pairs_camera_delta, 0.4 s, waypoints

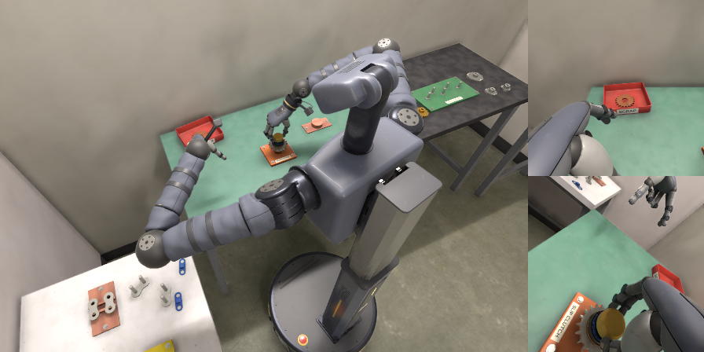R 58 -164 1326, 3 62 78, -93 31 -20, 35, tips 15 21 124, 24 72 125, 6 71 125, -9 41 57, -21 41 52. L -188 -98 1180, 39 23 89, 72 53 -45, 96, tips 15 12 123, 24 -106 124, 6 -106 126, -10 -40 66, -21 -39 59. Base. Camera 1031, -3 -63 -78

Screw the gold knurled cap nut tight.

R: position x=+1 y=+1 z=-1 rotation rx=+0.3 ry=+14.5 rz=+17.5 grip=-14 thumb thumb_x=+3 thumb_y=+19 thumb_z=-5 index index_x=-1 index_y=-10 index_z=-2 middle middle_x=+0 middle_y=-9 middle_z=-2 ring ring_x=-1 ring_y=+1 ring_z=-1 little little_x=+0 little_y=+1 little_z=-1 | L: position x=+0 y=+0 z=+0 thumb thumb_x=+0 thumb_y=+0 thumb_z=+1 index index_x=+0 index_y=+0 index_z=-1 middle middle_x=+0 middle_y=+0 middle_z=+0 ring ring_x=+0 ring_y=+0 ring_z=+0 little little_x=+1 little_y=+0 little_z=+0 | base forward=+0 left=+0 turn_left=+0.0
